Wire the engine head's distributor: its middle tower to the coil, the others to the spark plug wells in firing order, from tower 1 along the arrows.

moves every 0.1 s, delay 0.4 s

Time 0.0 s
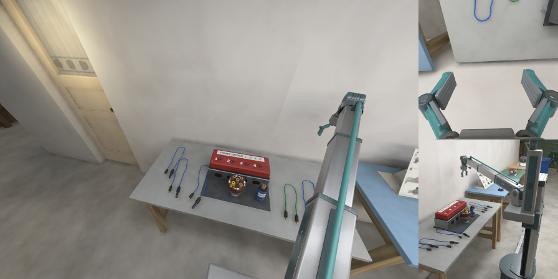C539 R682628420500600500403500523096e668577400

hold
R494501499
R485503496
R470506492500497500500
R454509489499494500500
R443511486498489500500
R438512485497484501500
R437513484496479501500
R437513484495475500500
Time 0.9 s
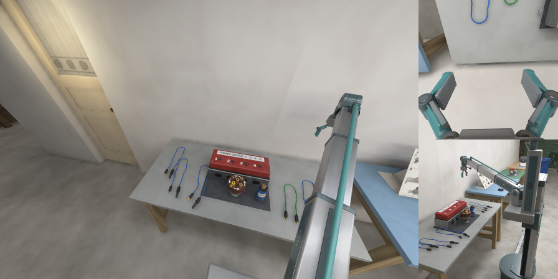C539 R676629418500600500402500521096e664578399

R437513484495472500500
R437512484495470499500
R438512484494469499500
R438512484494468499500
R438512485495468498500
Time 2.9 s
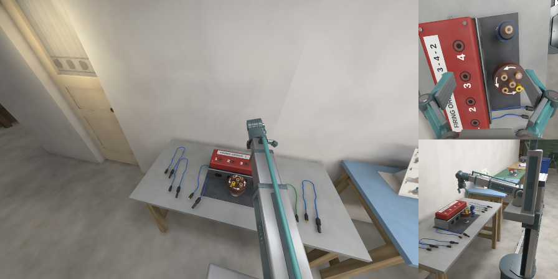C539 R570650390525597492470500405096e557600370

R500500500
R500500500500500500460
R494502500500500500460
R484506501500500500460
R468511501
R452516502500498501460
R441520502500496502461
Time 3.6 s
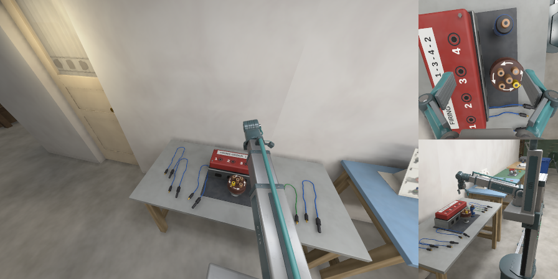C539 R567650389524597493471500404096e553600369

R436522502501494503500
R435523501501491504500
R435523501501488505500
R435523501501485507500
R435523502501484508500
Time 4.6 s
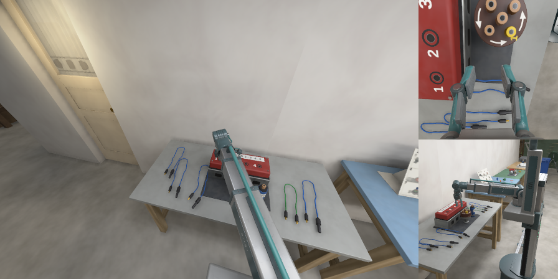C539 R524666390517599498491500400040e520612367

R434520503498480510500
R434520503498480510500
R434520503497480510500
R434519503496480510500
R434520503496480509500
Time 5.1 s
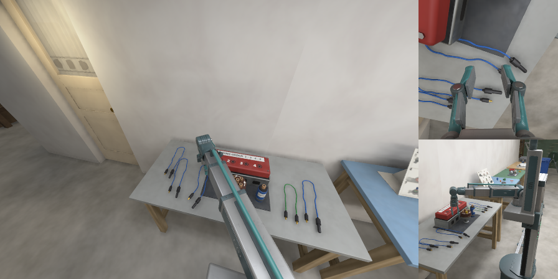C539 R494675391504600500520500402040e501619367

R434520503495480509500
R434521503495480509500
R435521503494480509500
R435521502494480508500
R438521501493481507500
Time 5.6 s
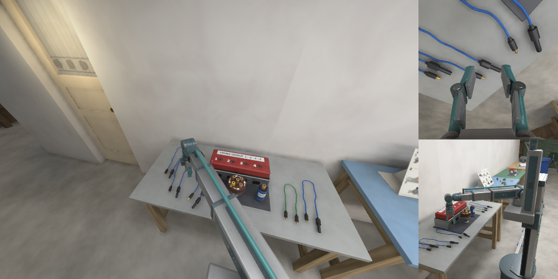C539 R465684391490599494549500413040e482627373

R442521501493481507500
R455518500494485506500
R470515499496489504500
R485510499498493502500
hold
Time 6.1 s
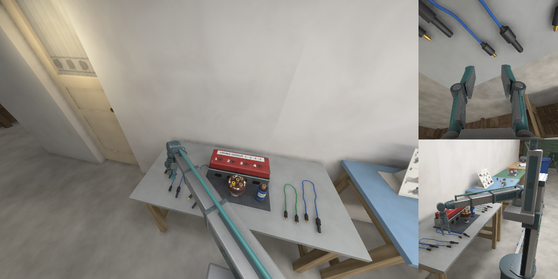C539 R436693392482597481573500431040e460637382

hold
hold
R500500500
B500496500
B500486500
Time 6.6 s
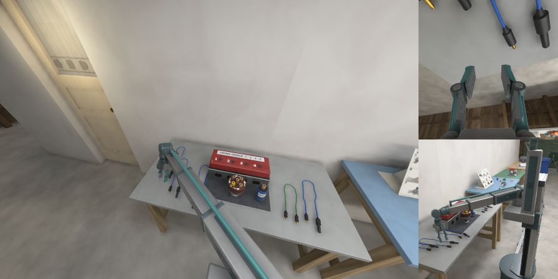C539 R423699392481594472583500445040e448643387

B500472500
B501459500
B501448500
B500441501
B500438501
B501439501
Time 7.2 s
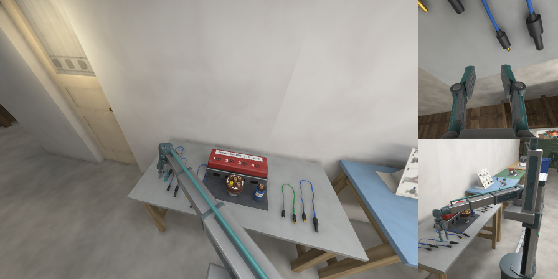C539 R424700392482594472583500445040e449643387

B501443500
B500451500
B500461500
B500473500
B500487500
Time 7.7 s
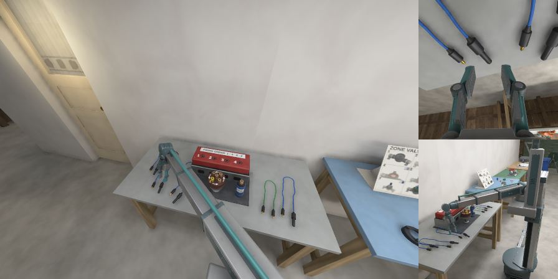C539 R423699392481594472583500445040e448643387

hold
hold
hold
hold
hold
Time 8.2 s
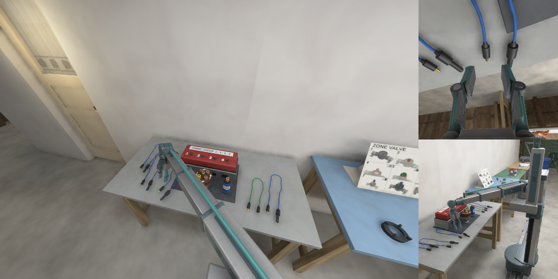C539 R423699392481594472583500445040e447644387

hold
R498508498
R495518495500499500500
R492532491
R490542489500498500500
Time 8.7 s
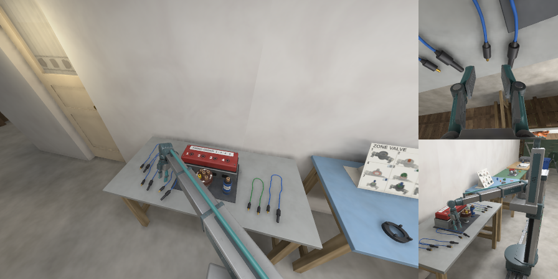C539 R423699392481594472583500445040e448643387

R491543490
R493538492
R496527496
R498518497500500500460
R499509499
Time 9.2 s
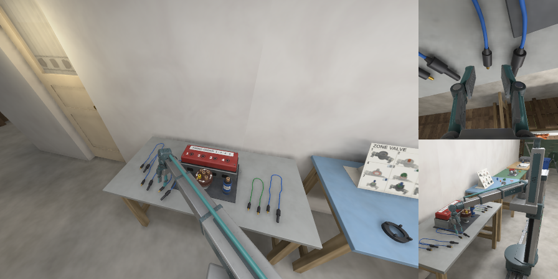C539 R420711389482594472584500446040e446652385

hold
R500501500
hold
hold
R501500500
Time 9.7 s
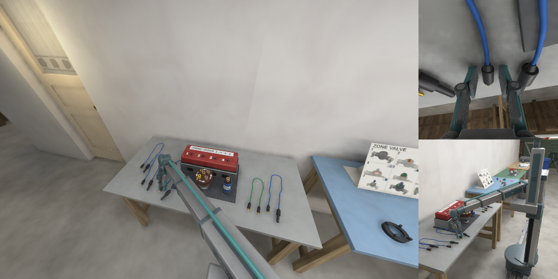C539 R419720387482594471584500446027e444662384

R503493500502499499500
R508483500504499497500
R519469499510499494500
R531459498516499490500
R541454497521498487500
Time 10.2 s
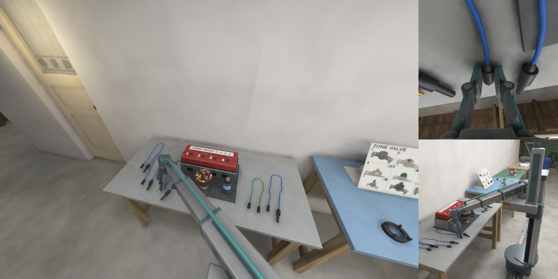C539 R419720387482594471584500446017e444662384

R546455497524497485500
R548457497525497484500
R549458497526497484500
R549459497526498484500
R550460497527498484500
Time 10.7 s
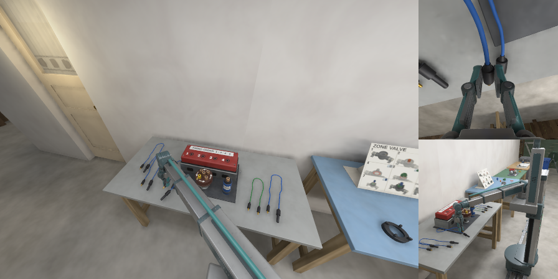C539 R430705386494599491586500448017e448648374

R550461498527498484500
R549461498527497484500
R549462498527497485500
R549463499527498485500
R550466500527498486500
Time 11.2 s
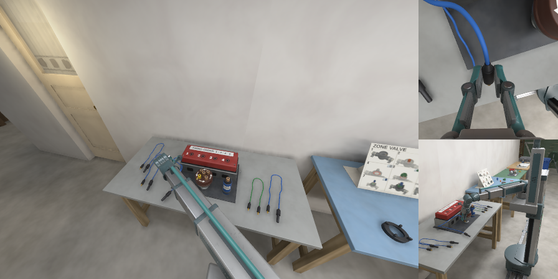C539 R452687386516594530588500452017e458634351

R551471503527498486500
R555481508527497486500
R556491513526498487500
R548501515521498489500
R536509514515499492500
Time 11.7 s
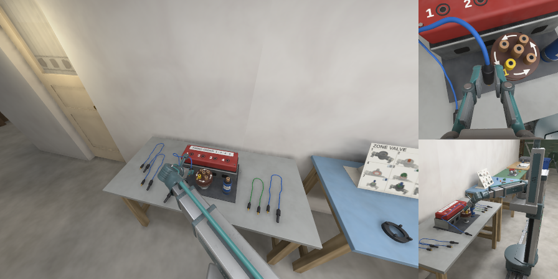C539 R474671386532569565590500455017e471631331

R527513513510499495500
R519514511506500497500
R512513509
R505509506502500500500
R502505503501500500500
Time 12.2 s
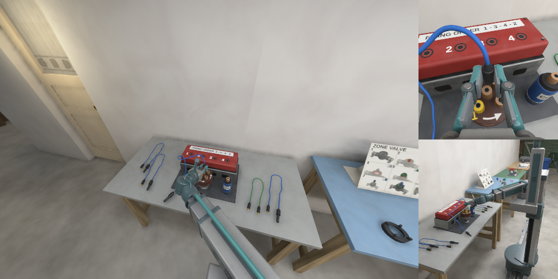C539 R495669391539538584591500458017e487643324

hold
hold
hold
hold
hold
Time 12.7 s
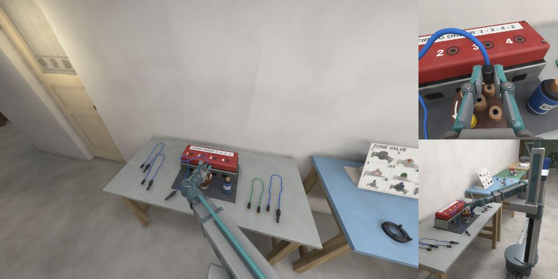C539 R499674394539534586591500458017e491649326

hold
hold
R500504500501500500500
R500508499
R500511499501500499500
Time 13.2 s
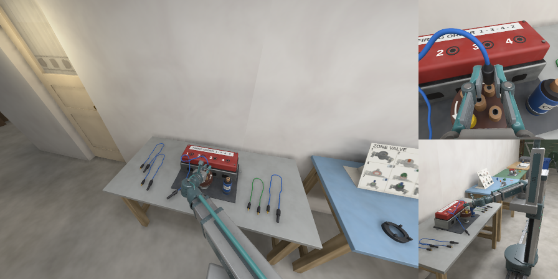C539 R499674394539534586591500458017e491649326

R500511500
R500512500
R500513500
R500516500
R500518500
R500515500
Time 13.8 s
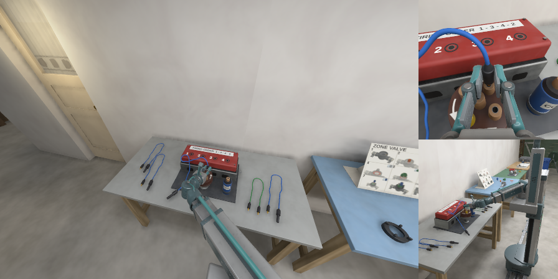C539 R499677394539532586591500458017e491653325

hold
R500510500
hold
R500507500
R500504500
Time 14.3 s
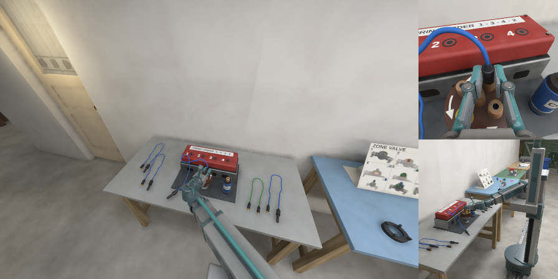C539 R499681395539530587591500459017e490657326

R500501500
R500499500
hold
R500498499
hold
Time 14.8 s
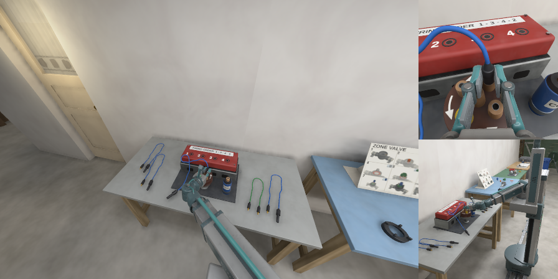C539 R499681395539530587591500459017e490657326

hold
R500499499500500500511
hold
hold
hold
hold
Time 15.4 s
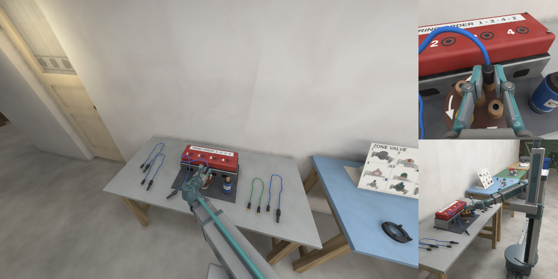C539 R499681394539533586591500458017e490656326

hold
R497498496
R493495488
R484492476496502502500
R474491464491504505500
R464494457485506508515
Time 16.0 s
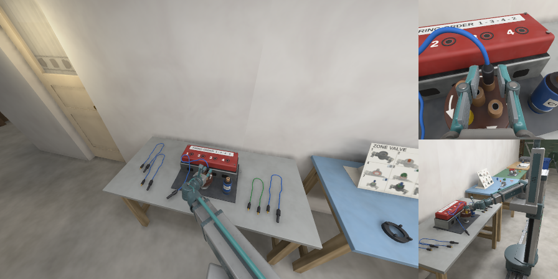C539 R499680394539533586591500458028e490655326

R459498457480508511500
R457503460476509514500
R457506465475510515500
R459508470475509516500
R461509475475509517500
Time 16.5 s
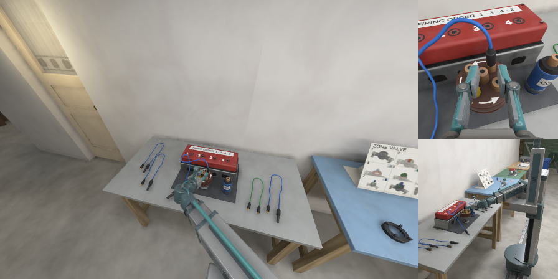C539 R491678383541542581589500455028e484649318

R464510481475508518500
R467512488475508519500
R470514497475507520500
R472516505476506520500
R474518514476505521500
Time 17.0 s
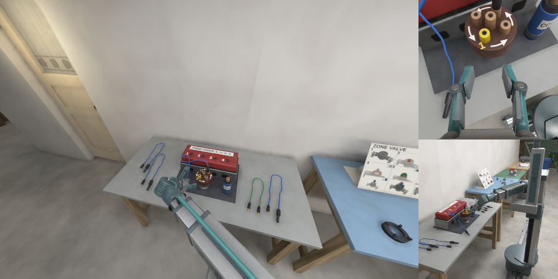C539 R473680368537575554582500443043e470635319

R477521522477504521500
R479523529477503521500
R480526533477503521500
R482528534478502521500
R484530534480502520500
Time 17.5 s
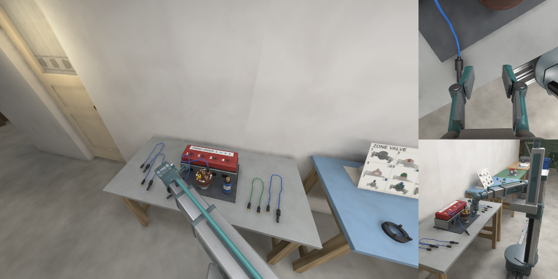C539 R460686366516597519576500435044e467630337

R487528528485501516500
R491523518490501510500
R495516508495500505500
hold
hold
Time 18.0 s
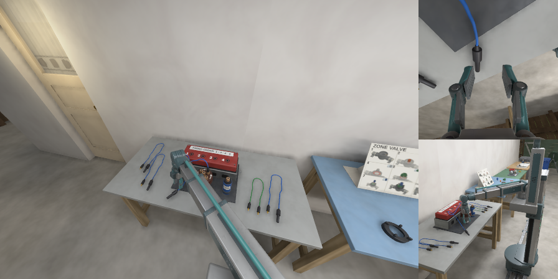C539 R451698379486598484573500432044e472640367

hold
hold
R495510495502500498500
R490521490504500496500
R486534486505500495500
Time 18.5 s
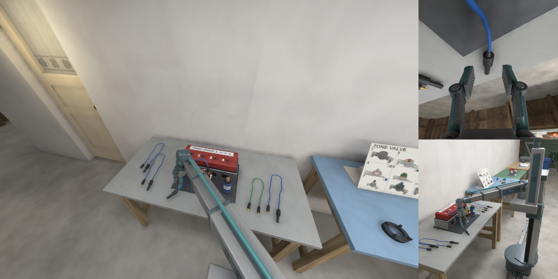C539 R449704384477594475573500432044e474647377

R486539486505499495500
R490535490504499496500
R495525495503500498460
R498513498501500499460
R500505500500500500460
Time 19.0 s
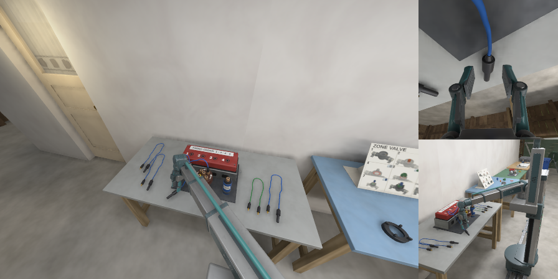C539 R445712381481596480573500432043e470652372

R500501500500500500500
R500500500500500500464
hold
hold
hold
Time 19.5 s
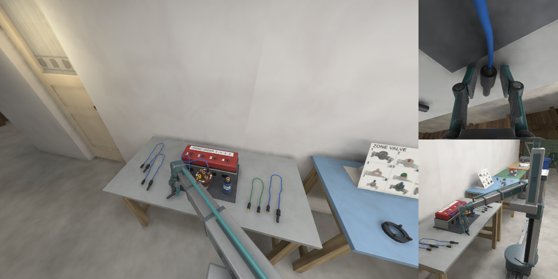C539 R443721379484597482573500432031e466660368

R500499500
R502491500501500499500
R506480499502500498500
R516465496505498496500
R526455493508497493500
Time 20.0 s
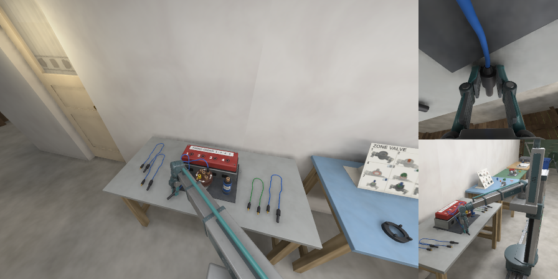C539 R443721379484597482573500432022e466660368

R536451491511496490500
R541451489513496488500
R545453489514496487500
R548455490516495486500
R550458491517495486500
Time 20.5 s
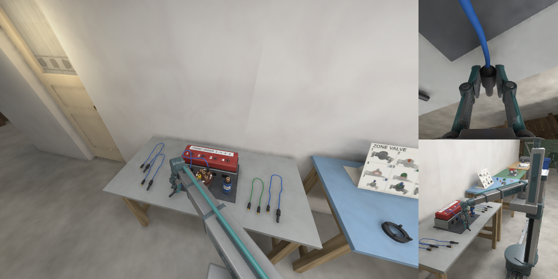C539 R450708377490599489575500434022e469650364

R552460491519495485500
R554461493520495484500
R555462495521495484500
R556464500522494484500
R556465505523494484500
